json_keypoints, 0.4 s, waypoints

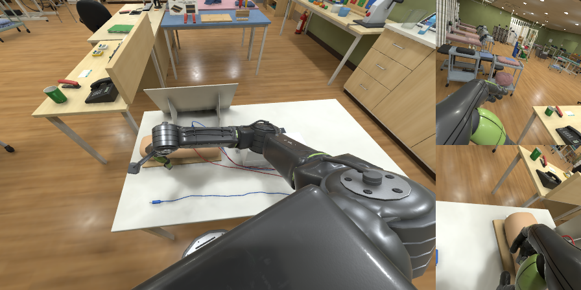R 444 22 138, -8 -6 -100, 89 44 -10, 19, tips 17 23 107, 17 70 107, 6 44 74, -10 40 66, -21 39 59. L 422 410 587, 82 -18 -54, -31 -94 -16, 96, tips 15 12 123, 21 -106 124, 4 -106 125, -13 -107 122, -28 -104 102. Base. Head -27 53. Camera 89 -31 648, 53 -27 -80, -45 -89 0
{"right": {"points": [453.0, 29.2, 257.5, 426.6, 13.4, 139.9, 461.2, 30.2, 136.3], "thumb": [16.7, 23.4, 106.7], "index": [16.9, 70.3, 107.4], "middle": [6.0, 43.7, 74.1], "ring": [-9.9, 40.3, 65.7], "little": [-21.1, 39.5, 59.3]}, "left": {"points": [323.3, 431.7, 651.8, 404.4, 355.9, 578.1, 439.8, 464.9, 596.3], "thumb": [15.0, 12.0, 123.1], "index": [21.1, -105.6, 124.2], "middle": [4.0, -106.2, 125.3], "ring": [-12.6, -106.9, 121.5], "little": [-28.2, -104.4, 102.2]}, "base": [0.0, 0.0, 0.000], "head": [-0.472, 0.926]}

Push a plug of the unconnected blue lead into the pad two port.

{"right": {"points": [383.0, 31.3, 209.5, 358.9, 61.2, 94.2, 397.5, 60.5, 92.4], "thumb": [17.0, 23.2, 106.9], "index": [16.7, 70.1, 107.5], "middle": [5.8, 43.1, 73.5], "ring": [-9.9, 40.2, 65.3], "little": [-20.8, 39.5, 59.3]}, "left": {"points": [322.9, 431.4, 651.8, 404.1, 355.7, 578.1, 439.5, 464.6, 596.5]}, "base": [-0.1, 0.0, 0.000]}
